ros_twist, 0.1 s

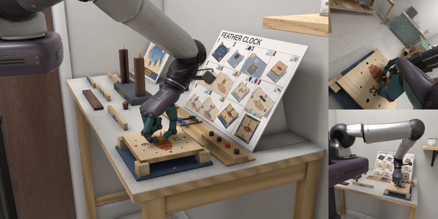R 391 -194 42, 0 0 -100, -92 -39 0, 10, tips 17 29 107, 19 63 108, 7 44 64, -9 41 57, -21 41 52. Base. Camera 240 -1010 410, 19 93 -32, 98 -20 -2

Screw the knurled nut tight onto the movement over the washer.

twist: {linear: {x: 0.009, y: -0.008, z: -0.001}, angular: {x: 0.03, y: 0.01, z: -1.90}}
gripper: {position: 0.000}
thumb: {thumb_x: 0.000, thumb_y: 0.000, thumb_z: 0.000}
index: {index_x: 0.000, index_y: 0.000, index_z: 0.000}
middle: {middle_x: 0.000, middle_y: 0.000, middle_z: 0.000}
ring: {ring_x: 0.000, ring_y: 0.000, ring_z: 0.000}
little: {little_x: 0.000, little_y: 0.000, little_z: 0.000}
cmd_vel: {linear: {x: 0.000, y: 0.000}, angular: {z: 0.00}}
